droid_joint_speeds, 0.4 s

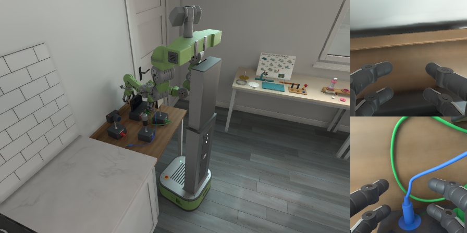R joints -15 2 12 84 139 120 57, 457 -95 37, 1 0 -100, -13 99 0, 47, tips 18 -31 146, 18 31 146, -18 31 146, -18 -32 147. L joints -18 20 37 36 150 94 -93, 641 23 121, 24 -5 -97, 11 -99 7, 39, tips 19 28 147, 18 -27 147, -18 -27 147, -18 28 147. Torso joints 821. Base. Camera -617 1085 1111, 46 -66 -60, -82 -57 0

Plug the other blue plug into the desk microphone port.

[0.00, -0.01, 0.01, 0.13, -0.11, 0.19, -0.12, 0.63, 0.000, 0.000, 0.000, 0.000, 0.000, 0.000, 0.000, 0.000, 0.000, 0.000, 0.000, 0.000, 0.10, -0.29, 0.45, 0.16, -0.50, 0.50, 0.74, 0.69, 0.000, 0.000, 0.000, 0.000, 0.000, 0.000, 0.000, 0.000, 0.000, 0.000, 0.000, 0.000, -0.002, 0.000, 0.000, 0.000]
